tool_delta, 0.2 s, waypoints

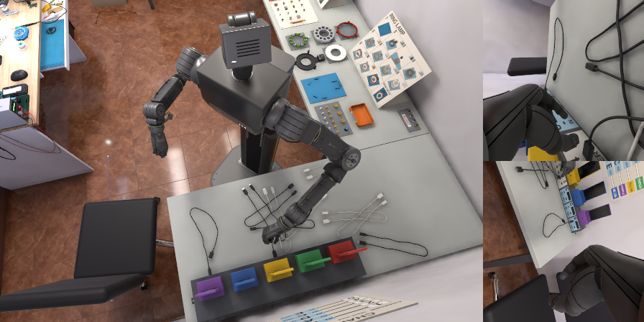R -377 1134 508, -37 90 -21, 49 0 -87, 15, tips 13 20 104, 13 59 105, 5 36 62, -9 33 55, -18 33 50. L 114 1244 129, 1 80 -60, 100 -5 -4, 16, tips 13 -19 104, 13 -59 106, 5 -37 61, -8 -34 55, -18 -32 50. Base. Camera 2103, -1 93 38, 100 1 0

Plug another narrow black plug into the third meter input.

R500501500500500500501t500500500i500500500m500500500r500500500l500500500 L509489493516499519501t500500500i500501500m500500501r500500500l500500500
